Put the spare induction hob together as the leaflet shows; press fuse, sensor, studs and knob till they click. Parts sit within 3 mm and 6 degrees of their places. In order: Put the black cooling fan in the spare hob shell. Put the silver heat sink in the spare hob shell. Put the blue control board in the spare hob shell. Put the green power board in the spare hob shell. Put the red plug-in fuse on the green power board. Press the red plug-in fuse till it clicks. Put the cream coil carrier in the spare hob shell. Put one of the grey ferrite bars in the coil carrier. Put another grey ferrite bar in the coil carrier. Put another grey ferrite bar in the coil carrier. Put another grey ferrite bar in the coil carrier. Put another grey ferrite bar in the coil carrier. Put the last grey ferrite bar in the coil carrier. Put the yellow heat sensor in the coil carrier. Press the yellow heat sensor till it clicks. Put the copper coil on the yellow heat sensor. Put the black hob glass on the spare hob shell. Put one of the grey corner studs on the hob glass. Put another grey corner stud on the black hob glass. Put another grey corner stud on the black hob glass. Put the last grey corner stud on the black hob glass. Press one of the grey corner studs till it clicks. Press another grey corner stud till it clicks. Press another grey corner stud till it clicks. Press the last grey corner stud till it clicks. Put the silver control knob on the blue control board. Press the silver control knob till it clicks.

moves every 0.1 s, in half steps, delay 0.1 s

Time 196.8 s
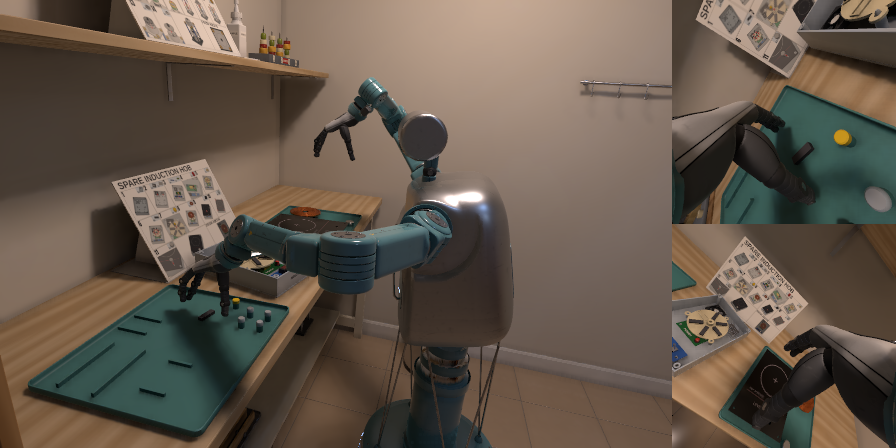C519 R502551567500600500404500528096t515488623i521606624m504606625e558526622 L431623455487598484589504455096t515512623i523396625m506395625e508567398

L499490498516502491500t500482502i500512501m500512500
L501490497521502487500t501485501m500512500
L501494497523504487500t500490499m500512500
L499500498518504490500t500490499i500506498m500512500
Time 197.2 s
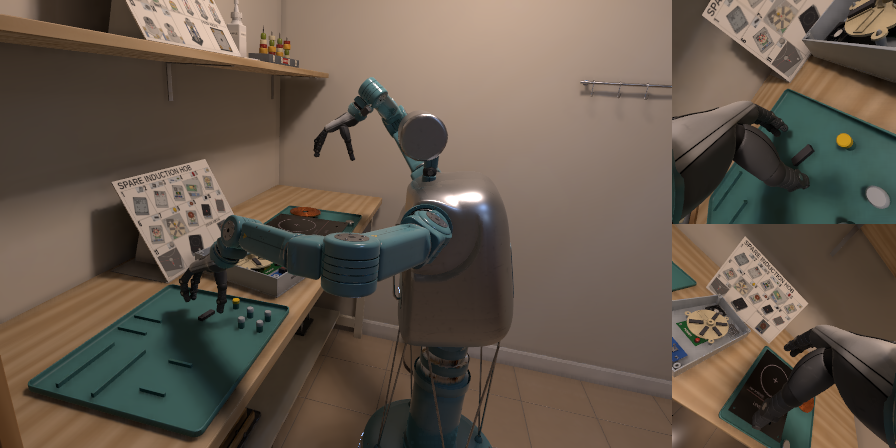C519 R502551567500600500404500528096t515488623i521606624m504606625e558526622 L431622455494600495589503454073t515495625i523408626m506408625e509567397

L499508498509502495500t500487500i500509499m500512500e499496498
L500510500t500487500i500510499m500512500
L501506502t500489500i500512500m500512500
L500504500t500491500i500512500m500512500
